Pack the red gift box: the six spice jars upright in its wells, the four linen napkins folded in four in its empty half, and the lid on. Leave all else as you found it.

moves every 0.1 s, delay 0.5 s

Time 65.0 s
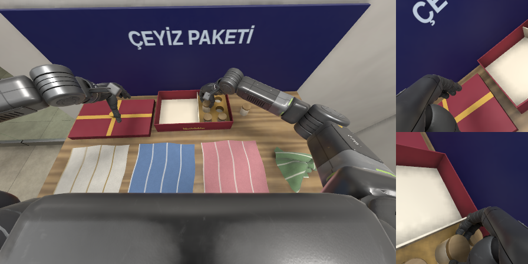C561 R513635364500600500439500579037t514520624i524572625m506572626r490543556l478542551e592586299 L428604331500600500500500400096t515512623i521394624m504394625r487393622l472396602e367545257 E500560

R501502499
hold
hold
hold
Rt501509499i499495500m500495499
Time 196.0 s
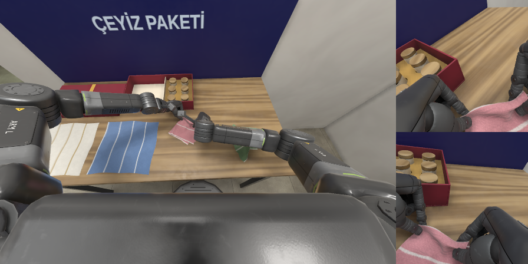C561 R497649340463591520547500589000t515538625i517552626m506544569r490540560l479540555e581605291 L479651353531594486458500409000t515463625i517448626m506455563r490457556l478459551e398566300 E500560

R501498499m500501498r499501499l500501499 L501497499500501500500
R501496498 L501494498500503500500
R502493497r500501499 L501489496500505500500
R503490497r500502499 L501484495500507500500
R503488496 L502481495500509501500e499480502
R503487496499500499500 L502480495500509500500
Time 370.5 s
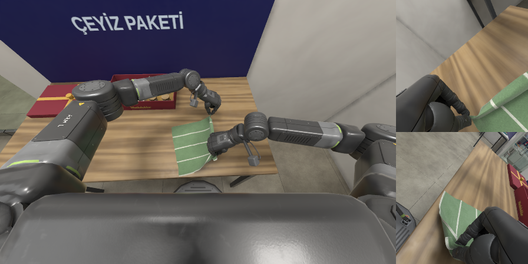C561 R519639296499600500400499499000t515539626i517552626m506545562r490543556l478542551e618581279 L518639351499600500400499498000t515461626i517449626m507455562r490457556l478458551e431575312 E500560

hold
R497499499 L498498500
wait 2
L498499499
hold
L499499499
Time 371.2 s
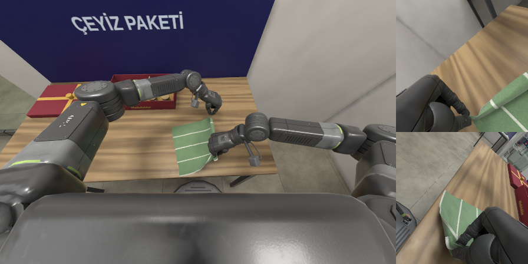C561 R520640296500600500400500499000t515539626i517552626m506545562r490543556l478542551e618581279 L519640351500600500400500498000t515461626i517449626m507455562r490457556l478458551e432575312 E500560

R499498499 L499499499
R497497499500499500500 L496497498500499500500
R496495498 L492494497
R493492496501498500500 L487490496500498500500
R492490495501497500500 L485488494500497500500
R492490495500497500500 L484487494500497500500
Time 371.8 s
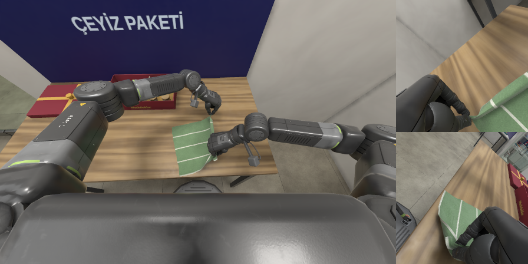C561 R520640296500600500400500499000t515539626i517552626m506545562r490543556l478542551e618581279 L519639352500600500400500498000t515461626i517449626m507455562r490457556l478458551e432575312 E500560

R492491495500497499500 L483488494500497500500
R491492495500497500500 L483489494500497500500e481490497
R489493495500497500500 L482491494499497500500e481491496
R488494495500497500500 L481492494499497500500e481493495
R487495495500497500500e489500512 L479495493500497500500e478495493
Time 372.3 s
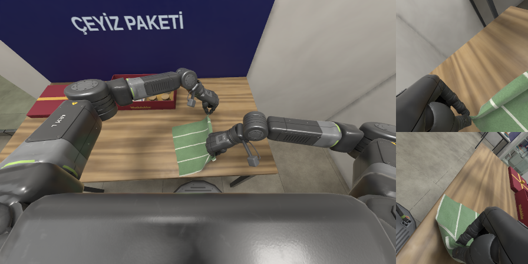C561 R517637295499600500400499496000t515539626i517552626m506545562r490543556l478542551e616581281 L514637350499600500400499495000t515461626i517449626m507455562r490457556l478458551e426573311 E500560

R486497495500497500500 L478497493500497500500
R486499495500497500500 L478498494500497500500
R485500495500497500500 L478499494500497500500
R486501495 L479500494500497500500
R486503495500498500500 L479503494
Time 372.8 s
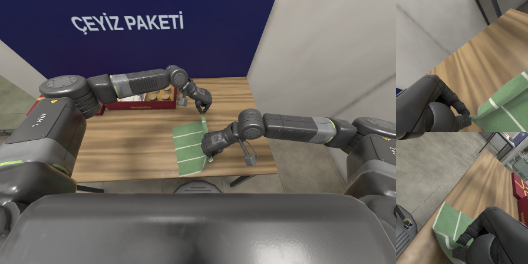C561 R513634293500600500400500491000t515539626i517552626m506545562r490543556l478542551e613581285 L506632348499600500400499490000t515461626i517449626m507455562r490457556l478458551e416569309 E500560

R486505495500498500500 L481505494500498500500
R486506495 L482507494500498500500
R487507496500499500500 L483508495500498500500
R488508496500498500500 L484509495
R488508496 L484509495500499500500e489501492
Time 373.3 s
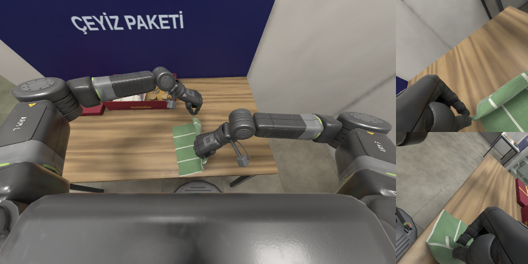C561 R506633291500600500401500486000t515539626i517552626m506545562r490543556l478542551e607583290 L495631345500600500401500485000t514461626i517449626m507455562r490457556l478458551e406567305 E500560

R488508496501498500500 L484510495500498500500e489500492
R489508496 L485510495
R490508496 L487510495500499500500
R491508496 L489508496500499500500
R491508497500499501500 L490508497
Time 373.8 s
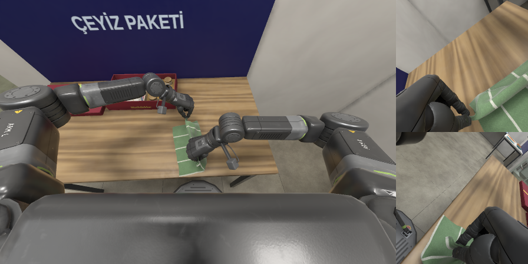C561 R500637289500600500401500483000t515539626i517552626m506545562r490543556l478542551e600587293 L487635343500600500402500482000t514461626i517449626m507455562r490457556l478458551e399569300 E500560

R492508497 L490508497
R492507497 L491509497
R492507497 L491508497
R493507498 L491509497500499500500
R493508497500499500500 L491509497
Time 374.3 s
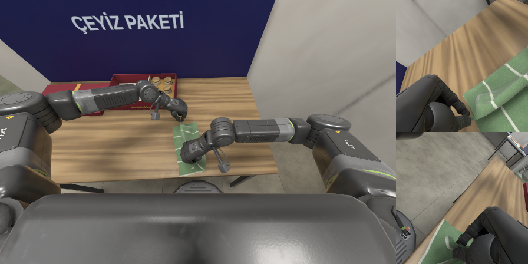C561 R494641288500600500402500481000t515539626i517552626m506545562r490543556l478542551e595591295 L479640341500600500402500479000t514461626i517449626m507455562r490457556l478458551e394570296 E500560

R493508497 L492509497
R492508497 L492508497
R492507497 L492508497
R493507498 L492508497
R495505498 L493506498
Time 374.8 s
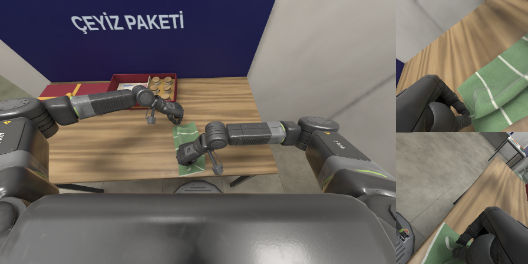C561 R490645287499600500402499480000t515539626i517551626m506545562r490543556l478542551e591594295 L474645340500600500402500479000t514461626i517449626m507455562r490457556l478458551e392572293 E500560

R497503498 L495504498500499500500
R499501499
R500500499
hold
hold
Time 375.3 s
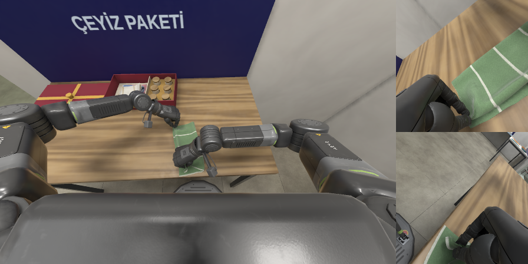C561 R486650286500600500402500480000t515539626i517551626m506545562r490543556l478542551e587597295 L470650339500600500402500478000t514461626i517449626m507455562r490457556l478458551e390574291 E500560

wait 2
R502499499 L502499500
hold
R502500500 L502499499
hold
L501499499
R501499499
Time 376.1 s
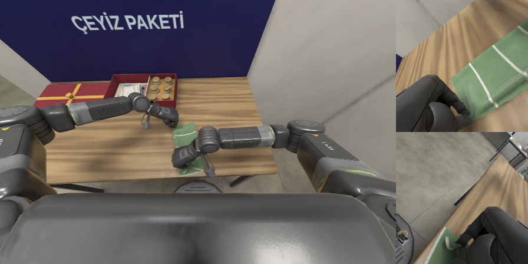C561 R485651286499600500402499479000t515539626i517551626m506545562r490543556l478542551e586598295 L469651338500600500403500478000t514461626i517449626m507455562r490457556l478458551e389575290 E500560

Rt502524490i503478490 Lt503476491i503520491
Rt502513494i502489495m500499504r500499502l500500501 Lt502487495i501510496m500501504r500501502l500501501
Rt501496498i499507499m500498507r500499504l501498505 Lt501504498i498491500m500500507r500503505l500501503
Rt500487499i497517500m500499507r500498509l501498507 Lt501513499i498481501m499501510r500501506l501502507
Rt500485500i497518500m500500506 Lt501515499i498482499r500501505l501502507
Rt500489500i498512500m500500505l500499504 Li499489499m500501504
Rt500496500i499504500r500500502l500500502 Lt500504500i500497499m500500502r500500502
Ri499500500m500500502l500500501 Lr500500502
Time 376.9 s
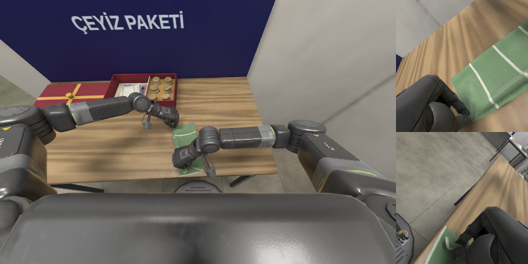C561 R485651286499600500402499479000t515539625i518551626m506545563r490543556l478542551e586598295 L469651339500600500403500478000t514461625i517449626m507455563r490457556l478459551e390575290 E500560

Ri500499500 Li500501501r500500502
Lr500500502
hold
hold
hold
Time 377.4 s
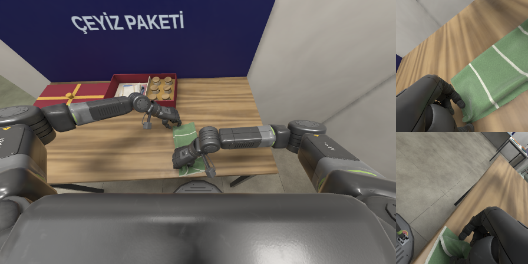C561 R485651286499600500402499480017t515525624i515569625m506543574r490541566l479539559e586598295 L469651339500600500403500478016t515475624i515431625m506457574r490459564l479461559e390575290 E500560

hold
R500498499
R500496498 L500496499
R499493498 L500493500
R499490498 L499489501
R498487498 L499487500
R499486497 L499485500
R500486498 L500485499e497490500
R502487500500502500500 L499486498500498500500
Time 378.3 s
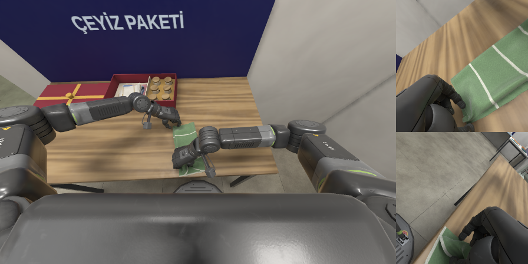C561 R485651286500600500402500480016t515525624i515569625m506543574r490541566l479539560e586598295 L469651338500600500403500478015t515475624i515432626m506457574r490459566l479461559e390575290 E500560

R504487503499505500500 L498487496499494500500
R509488506497511500500 L496488494498489499500
R513488508496515500500 L496488492497485498500
R516490509496517500500 L496489490497484498500
R517491510497517500500 L496489490497483498500
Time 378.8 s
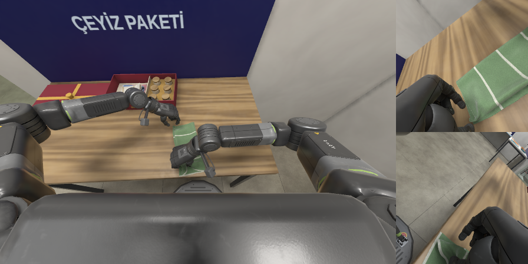C561 R484645285499600500402499480016t515525624i515569625m506543574r490541566l479539560e585595297 L468645339500600500403500477015t515475624i515432626m506457574r490459566l479461559e388571290 E500560

R518491511497517501500 L495490490497483498500
R517491511496517501500 L495491490497483498500
R517491512496517500500 L496491489497483498500
R516491512496516500500 L497492489496483498500
R516493513497516500500 L497492488496483498500
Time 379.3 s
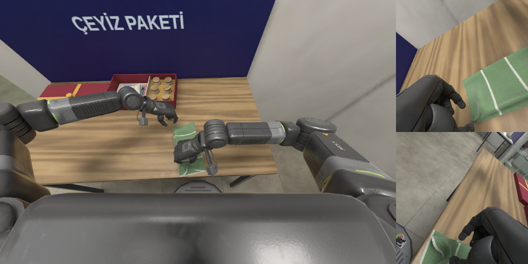C561 R489639289499600495400499501016t515525624i515569625m506543574r490541566l479539560e593595293 L466639336503600496410501457015t515475624i515432626m506457574r490459566l479461559e382567285 E500560

R514494513497517501500 L498494488497483498500
R512496513497517502500e511498492 L498496487498483498500
R510497514497517502500 L499497486498483497500e494502489
R509498515497517502500 L500498485498484496500
R507499516498517502500 L501498486499484496500
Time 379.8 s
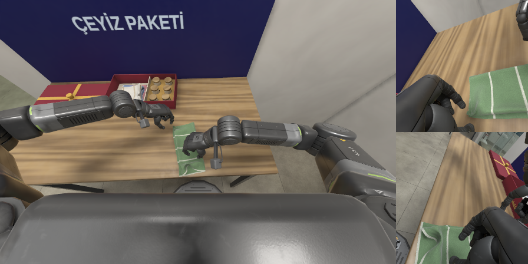C561 R497635294496599490404499528016t515525624i515569625m506543574r490541566l479539560e600594289 L464636331508599493424501435015t515475624i515432626m506457574r490459566l479461559e378567279 E500560

R507500516498517503500 L502500485499483497500
R506500517498517503500 L502500485499483497500
R507501517497517502500 L502500485498483497500
R506501517498517502500 L502500485498484497500
R506501516498517503500 L502501485499484497500
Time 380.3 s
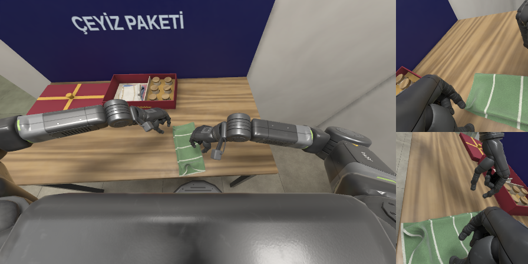C561 R502633301490598486416499554016t515525624i515569625m506543574r490541566l479539560e606593285 L463634325515599492446501416015t515475624i515432626m506457574r490459566l479461559e375568273 E500560

R506500516498517503500 L502501485499484497500
R507500516498516502500 L503501485499483496500
R506500515498515502500 L503500486499484497500
R505501513498513502500 L502501489499487498500
R503500509499509501500 L502500492499492498500
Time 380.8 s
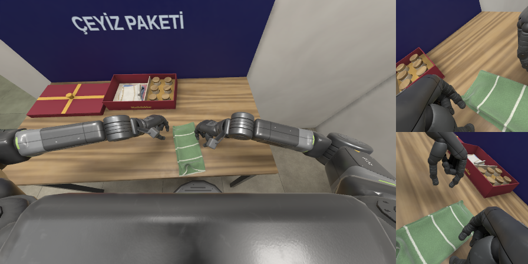C561 R505634310481597486436499577016t515525624i515569625m506543574r490541566l479539560e607596281 L464634318522597495473501404015t515475624i515432626m506457574r490459566l479461559e374572269 E500560

R502500504499505501500 L501500496499496499500
hold
R500500500500500500500
R500499500
hold
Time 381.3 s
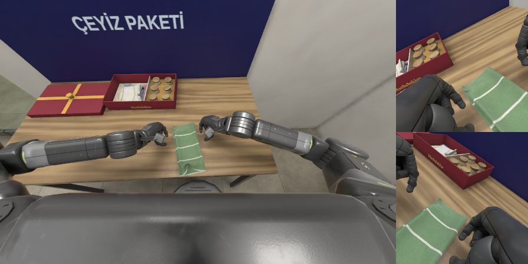C561 R507634318474596489459500591016t515525624i515569625m506543574r490541566l479539560e606600279 L465634311528596501500501400015t515475624i515432626m506457574r490459566l479461559e375579267 E500560

hold
hold
L500500500
hold
hold
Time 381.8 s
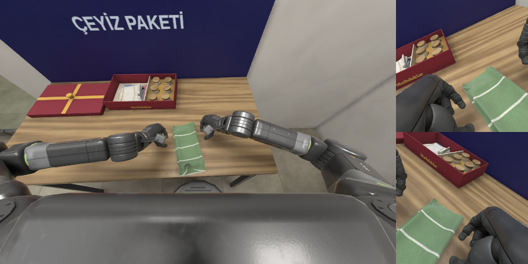C561 R508634319473596489463500593016t515525624i515569625m506543574r490541566l479539560e605600278 L465635310529596501503500400015t515475624i515432626m506457574r490459566l479461559e375580267 E500560

hold
R498503498500501501500t500496500i500504500 L504502500500499499500t500504500i500497499
R496506496t500490500i500510500 L508506500500498498500t500509500i500491499
R492510494498502502500t500490500i500510500 L514510499500498497500t500510500i500489500
R490513493498503503500 L517513499500497497500e512515510
R489515492498504504500 L519515499499497497500t500504500
R490515492498504503500 L518515500499497497500
R491515493498503502500 L516515499500497497500
R493515495499502502500 L512514499500498498500
R494514497e497505497 L509514499500499499500
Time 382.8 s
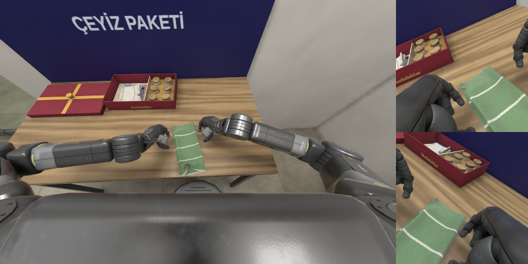C561 R506637318471595489464500593028t515517624i515577625m506543574r490541566l479539560e604602277 L468637310531595502505500400027t515482624i515424625m506456574r490459566l479461559e377583268 E500560

R496514498e498503498 L507513500
R498510500e498503499 L504511500
R499508500e498503498 L503508500
Re499502499
hold
